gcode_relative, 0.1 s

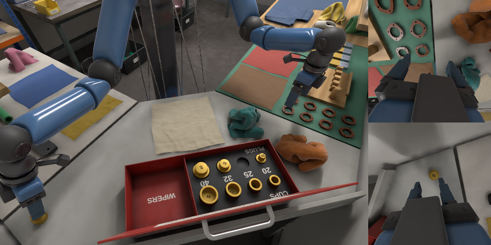R 396 -782 89, 6 -35 -94, -98 -17 0, 46. L 630 100 106, 0 0 -100, 0 -100 0, 94. Base. Camera 782 -570 625, -50 40 -77, 64 77 -2

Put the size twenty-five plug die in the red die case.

T1 G91 G1 X-3.5 Y-7.2 Z-9.2 A-0.3 B-0.2 C-1.1 S46.3
